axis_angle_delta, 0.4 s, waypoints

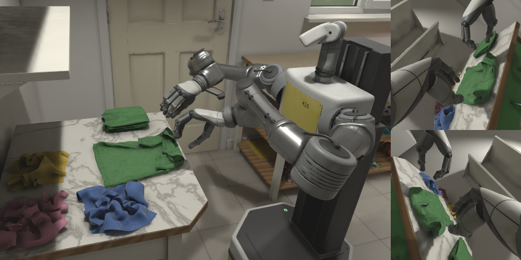R 554 -153 907, 63 5 -77, 61 59 53, 34, tips 14 26 134, 24 76 135, 7 76 135, -11 76 131. L 554 33 908, 56 -6 -83, -63 62 -47, 34, tips 14 -26 135, 25 -76 135, 6 -76 135, -11 -76 131. Base. Camera 843 914 1457, -30 -82 -49, -95 31 5

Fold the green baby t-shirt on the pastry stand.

right position: 10.3 0.2 3.1; rotation: 0.29 0.90 -0.32 28.9; gripper: 4.3; thumb: 0.0 -0.5 0.0; index: 0.0 0.5 0.0; middle: 0.0 0.5 0.0; ring: 0.0 0.5 0.0
left position: 9.4 1.4 3.2; rotation: -0.33 0.83 0.45 25.4; gripper: 4.3; thumb: 0.0 0.5 0.0; index: 0.0 -0.5 0.0; middle: 0.0 -0.5 0.0; ring: 0.0 -0.5 0.0
